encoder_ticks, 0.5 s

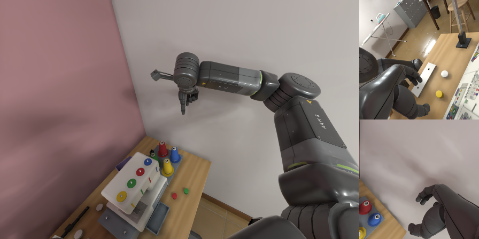R joints 102 42 -85 108 -115 102 -90, 492 -201 472, 0 0 -100, 87 -50 0, 53, tips 15 13 125, 23 80 126, 7 80 126, -10 40 66, -21 39 59. L joints 36 72 -88 138 79 -76 -103, 65 251 157, 0 0 -100, 97 24 0, 52, tips 15 -13 124, 23 -80 126, 6 -80 125, -10 -40 66, -22 -40 59. Torso joints 396. Base. Camera 71 -28 778, 72 -26 -64, -33 -94 0
3206,2530,1085,3276,740,3209,1021,53,15,13,125,23,80,126,7,80,126,-10,40,66,-21,39,59,2462,2872,1042,3621,2944,1180,879,52,15,-13,124,23,-80,126,6,-80,125,-10,-40,66,-22,-40,59,396,0,0,2048

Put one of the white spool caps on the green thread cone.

3206,2529,1084,3276,739,3209,1021,53,15,13,125,23,80,126,7,80,126,-10,40,66,-21,39,59,2344,2876,885,3545,2696,1274,762,52,15,-12,124,23,-80,126,6,-80,125,-10,-40,66,-21,-39,59,397,0,0,2048
